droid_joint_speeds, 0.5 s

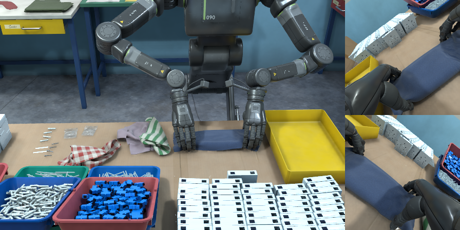R joints 67 45 -100 106 25 -52 83, 470 -148 14, 0 10 -99, 99 10 1, 90, tips 15 -4 125, 21 99 126, 3 104 124, -12 99 121, -27 96 107. L joints 44 30 -70 102 19 -68 66, 470 59 15, 0 -11 -99, -99 11 -1, 78, tips 15 -5 126, 20 -94 127, 4 -101 125, -12 -99 122, -28 -99 105. Torso joints 297. Base. Camera 1562 -225 808, -85 1 -53, 2 100 -1

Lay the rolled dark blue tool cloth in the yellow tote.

[0.00, 0.00, 0.00, 0.00, 0.00, 0.00, 0.00, 0.41, 0.001, 0.028, 0.002, 0.000, -0.015, 0.001, -0.001, -0.008, 0.002, 0.000, -0.002, 0.000, 0.000, 0.000, 0.000, 0.00, 0.00, 0.00, 0.01, 0.00, -0.01, 0.00, 0.43, 0.000, -0.011, -0.004, -0.001, 0.011, -0.001, 0.001, 0.010, -0.001, 0.000, 0.012, 0.000, 0.001, 0.009, 0.004, 0.000, 0.000, 0.000, 0.000]
